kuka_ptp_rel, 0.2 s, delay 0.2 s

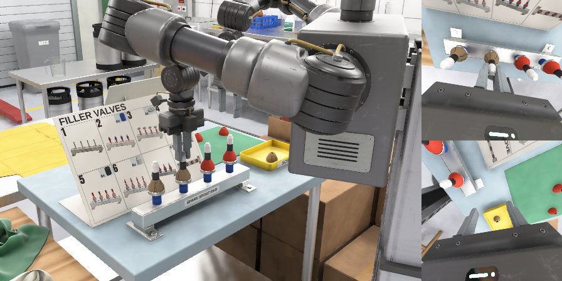R joints 119 44 -118 133 -72 10 119, 408 -294 210, 0 -1 -100, 83 -56 1, 62. L joints 104 -4 -106 100 -71 11 164, 444 -23 166, 0 0 -100, -49 -87 0, 16. Torso joints 805. Base. Camera -2 928 615, 34 -87 -36, -93 -36 0

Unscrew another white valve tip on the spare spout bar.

R: PTP_REL {A1 -0.18, A2 -0.01, A3 -0.06, A4 -0.11, A5 0.05, A6 -0.16, A7 -0.10}
L: PTP_REL {A1 1.75, A2 -0.50, A3 -2.74, A4 0.17, A5 3.25, A6 1.21, A7 -22.67}
L: GRIP(30.6)
SET_torso({t1 1.0})
